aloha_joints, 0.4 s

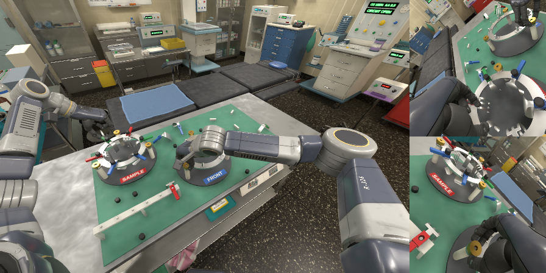R joints 13 85 -94 91 62 -55 39, 479 96 106, 1 0 -100, 67 74 0, 23, tips 15 30 125, 24 69 126, 6 68 126, -10 40 66, -21 39 60. L joints 54 76 -44 47 81 -96 -65, 563 442 179, 0 0 -100, -62 79 0, 17, tips 15 -24 124, 15 -70 126, 7 -43 75, -10 -40 66, -21 -39 60. Torso joints 589. Base. Camera 117 7 605, 73 4 -68, 6 -100 0
[0.941, 1.323, -0.760, 0.821, 1.409, -1.680, -1.133, 0.18, 0.015, -0.024, 0.124, 0.015, -0.070, 0.126, 0.007, -0.043, 0.075, -0.010, -0.040, 0.066, -0.021, -0.039, 0.060, 0.227, 1.485, -1.648, 1.584, 1.091, -0.953, 0.673, 0.24, 0.015, 0.030, 0.125, 0.024, 0.069, 0.126, 0.006, 0.068, 0.126, -0.010, 0.040, 0.066, -0.021, 0.039, 0.060, 0.589, 0.000, 0.000, 0.000]

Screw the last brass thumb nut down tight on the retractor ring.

[0.940, 1.323, -0.760, 0.818, 1.409, -1.680, -1.134, 0.17, 0.015, -0.025, 0.125, 0.014, -0.069, 0.126, 0.006, -0.043, 0.075, -0.011, -0.040, 0.066, -0.021, -0.039, 0.060, 0.210, 1.482, -1.649, 1.590, 1.041, -0.989, 0.771, 0.04, 0.019, 0.063, 0.110, 0.022, 0.051, 0.120, 0.005, 0.051, 0.119, -0.010, 0.040, 0.063, -0.021, 0.039, 0.057, 0.589, 0.000, 0.000, 0.000]
